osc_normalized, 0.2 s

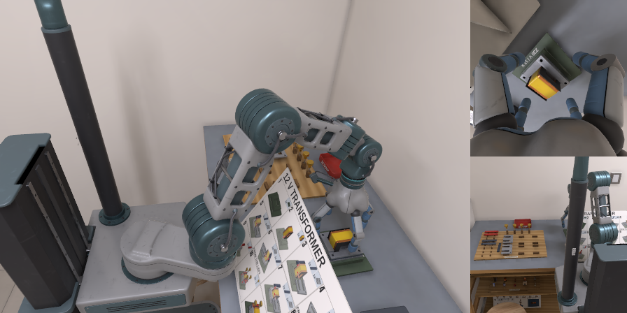R 575 13 91, 0 -7 -100, 100 5 0, 119, tips 0 -68 158, 70 0 158, 0 70 157, -70 0 158. Base. Camera 186 -508 764, 13 79 -60, 99 -15 2

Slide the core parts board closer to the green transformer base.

[-0.043, 0.139, 0.060, 0.013, 0.013, -0.014, -0.24, 0.000, 0.034, 0.001, -0.041, 0.000, 0.001, 0.000, -0.043, 0.000, 0.031, 0.000, 0.001, 0.000, 0.000, 0.000]
